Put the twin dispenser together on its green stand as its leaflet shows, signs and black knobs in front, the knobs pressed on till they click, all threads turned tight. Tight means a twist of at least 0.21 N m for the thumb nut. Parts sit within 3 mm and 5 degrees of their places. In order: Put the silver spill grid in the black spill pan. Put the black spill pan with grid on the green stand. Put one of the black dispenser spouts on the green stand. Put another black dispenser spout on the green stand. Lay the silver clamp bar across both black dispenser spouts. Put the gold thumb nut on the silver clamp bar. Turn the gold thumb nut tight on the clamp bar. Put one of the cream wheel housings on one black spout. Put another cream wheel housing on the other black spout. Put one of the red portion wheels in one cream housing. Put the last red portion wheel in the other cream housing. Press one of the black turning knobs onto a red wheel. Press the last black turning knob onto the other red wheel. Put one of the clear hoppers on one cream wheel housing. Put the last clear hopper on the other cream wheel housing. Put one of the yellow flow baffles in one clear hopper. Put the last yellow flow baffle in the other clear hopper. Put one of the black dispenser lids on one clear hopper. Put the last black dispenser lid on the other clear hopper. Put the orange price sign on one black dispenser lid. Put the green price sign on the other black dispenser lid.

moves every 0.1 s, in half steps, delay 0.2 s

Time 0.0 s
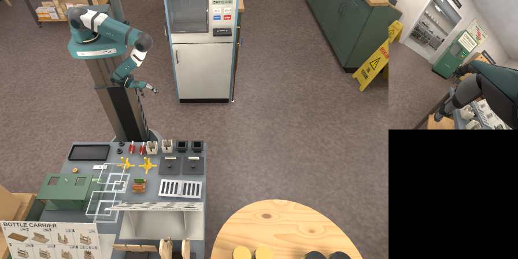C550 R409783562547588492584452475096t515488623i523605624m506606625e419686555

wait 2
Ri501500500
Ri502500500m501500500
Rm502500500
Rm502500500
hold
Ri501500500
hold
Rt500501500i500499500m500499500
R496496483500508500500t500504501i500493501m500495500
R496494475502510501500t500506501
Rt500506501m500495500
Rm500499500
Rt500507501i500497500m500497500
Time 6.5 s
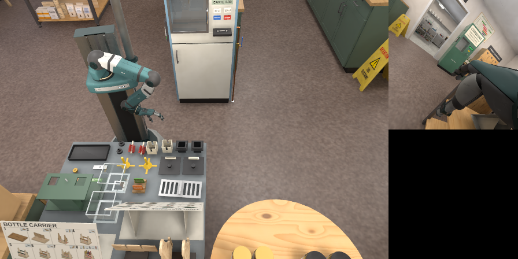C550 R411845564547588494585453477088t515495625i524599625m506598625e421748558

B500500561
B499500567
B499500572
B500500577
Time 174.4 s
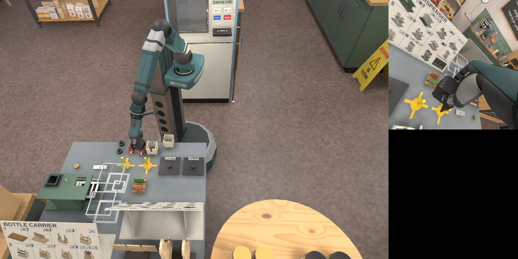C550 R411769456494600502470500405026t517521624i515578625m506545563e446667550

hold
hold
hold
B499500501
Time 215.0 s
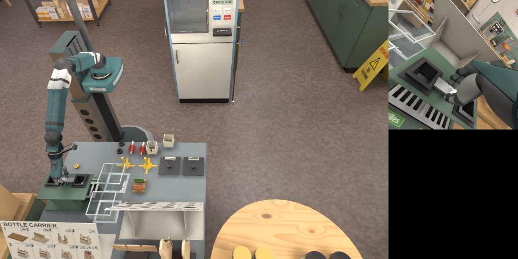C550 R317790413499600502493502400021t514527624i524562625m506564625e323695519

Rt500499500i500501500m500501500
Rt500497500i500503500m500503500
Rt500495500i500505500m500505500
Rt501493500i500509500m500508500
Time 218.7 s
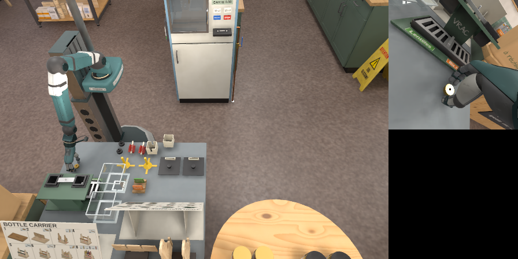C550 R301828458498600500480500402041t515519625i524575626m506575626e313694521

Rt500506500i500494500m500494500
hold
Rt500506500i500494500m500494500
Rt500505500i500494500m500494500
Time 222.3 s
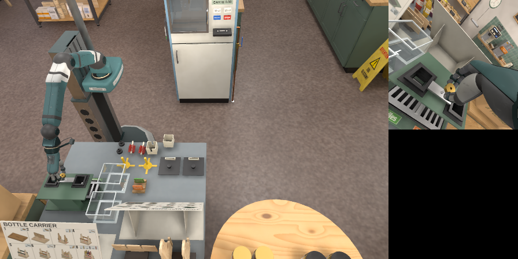C550 R316780414497600500495500400019t515529624i525564626m506563625e323689522

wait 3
R500512500t502514496i498491497m500495498
R500520500
R500518500
hold
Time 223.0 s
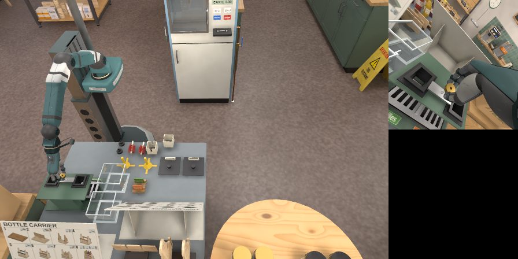C550 R317781414497600500495500400019t515529624i524564626m506563625e323690522

hold
hold
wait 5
R502504501501500498500
R502510501501502498500
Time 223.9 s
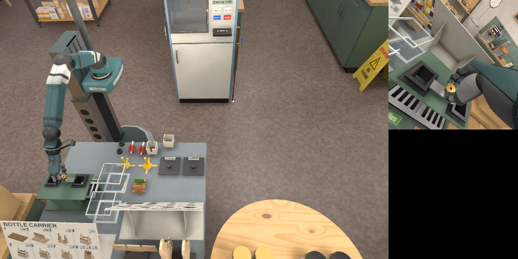C550 R317783414497600500495500400019t515529624i524564625m506563625e323691521

R500516500
R500516500
R500510500
hold
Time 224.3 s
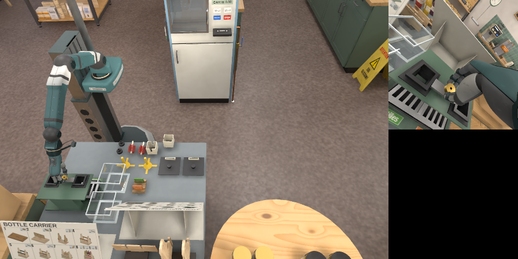C550 R317786414498600501494500400019t515529624i524564625m506563625e323692520

hold
R502500501
Rt501510497i499493498m500496499
Rt500504499i500498499m500499499
Rt500499500i500501500m500501500
Rt500497500i500503500m500503500
Rt500495500i500505500m500505500
Rt500484500i500516500m500517500
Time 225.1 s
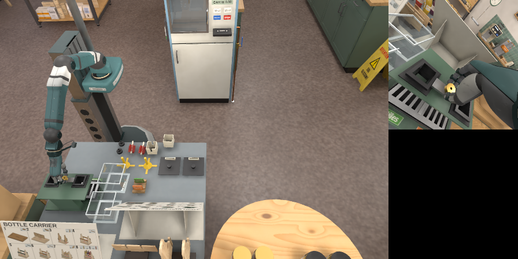C550 R317787414498600500494500400021t515528624i524565625m506564625e323692520

Rt500487500i500514500m500515500
Ri499509500m500509500
hold
hold
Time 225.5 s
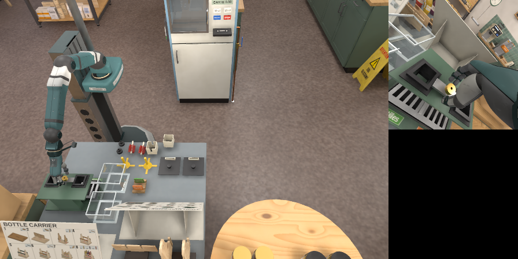C550 R317787414498600500494500400048t515516625i524578626m506578625e323692520

R500500497
R498498485501502498500
R500498470500504497500
R508500470
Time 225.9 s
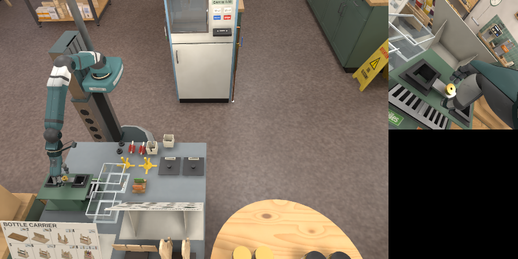C550 R317787413498600500494500400052t515513624i523581626m506580625e323692520

R518500479498500499500
R520498480498500499500t501503500
R512500474t501505500
R501500472
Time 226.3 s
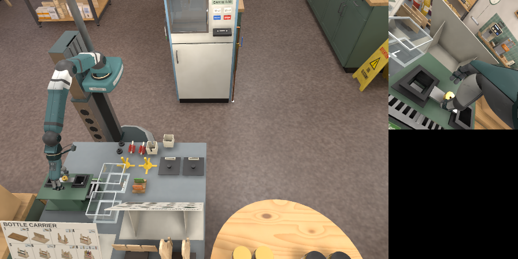C550 R319786408500600500493500400056t515510624i523581626m506580625e323697517

R490500472t500507500
R479500479t498508500
R472500486500500503500t495508499
R469500499500500503500t491505499
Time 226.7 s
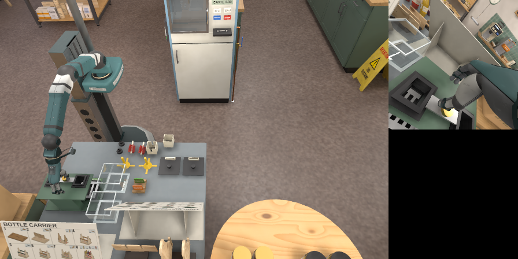C550 R319786403500600500492501400054t521511625i523581626m506580625e324703515

R471502512t489500499
R480502523499500502500t490495500
R489502528t493492501
R499502531t496490501
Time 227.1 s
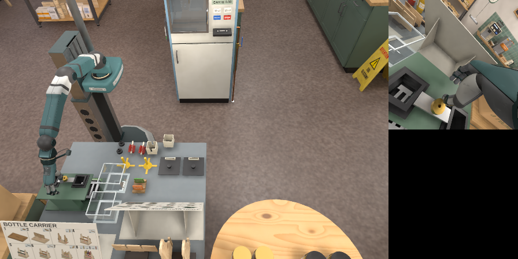C550 R313786403499600501491500400043t515523623i523581626m506580625e322704514

R509502529t500489501
R518500521t502493500
R525500514501498498500t504495500
R527500503t504499500
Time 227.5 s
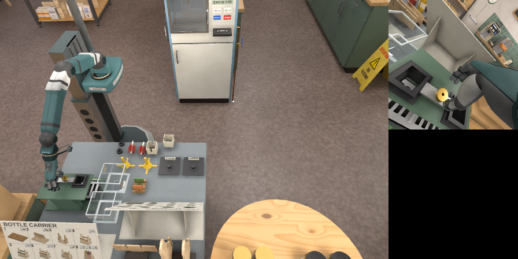C550 R313786408498600500492500400053t509513624i523581626m506580625e321698517

R526500491500500497500t504502500
R520500480500500497500t503503500
R512500474t502504500
R501500472t501506500
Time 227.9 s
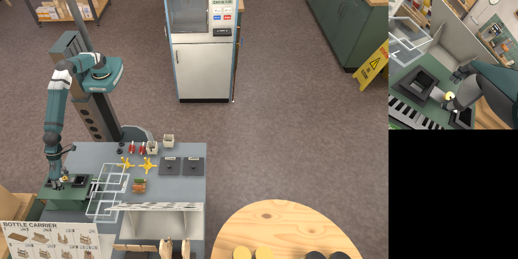C550 R319787408500600500492500400057t514509624i523581626m506580625e323697517

R491500474t500507500
R479500479499500502500
R472500486500500503500t496507500
R469500499500500503500t492506500
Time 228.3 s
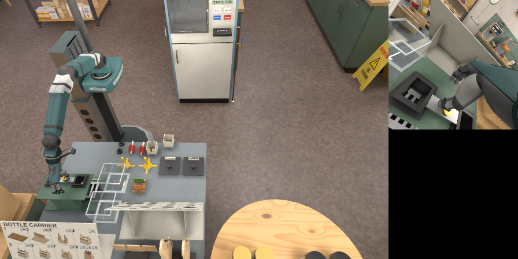C550 R319786403500600500492500400055t520511624i523581626m506580625e324703515

R471502509t489502500
R479502521500500503500t488496500
R488504529t491492501
R499502531500500500500t494489501
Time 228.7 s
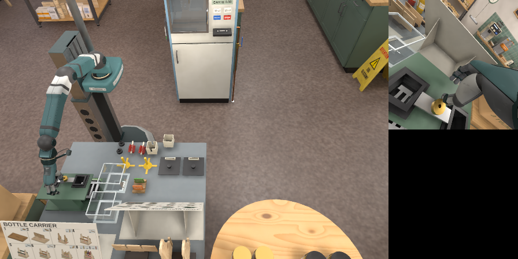C550 R314786402499600500492500400042t519523624i523581626m506580625e322704514

R509502529t498488501
R518500521t501491500
R525500514501498498500t503495500
R527500500t505500500
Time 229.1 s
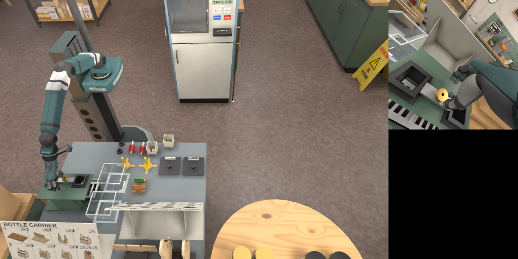C550 R313787408499600500491500400053t509513625i523581626m506580625e321698517

R526500491500498497500t504503500
R520500480t504504500
R512500474t503505500
R501500472t503507500
